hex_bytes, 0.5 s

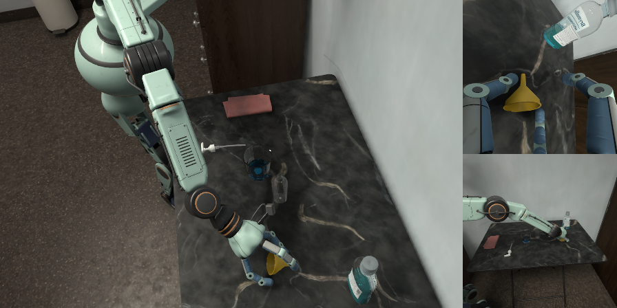R 27 932 346, 69 60 -40, -18 -39 -90, 81, tips 0 -49 146, 42 24 147, -42 24 147. Camera 1692, -8 80 59, 99 10 0

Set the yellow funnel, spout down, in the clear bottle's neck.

8027517E686D7A67C66D7800800800800800800800800800
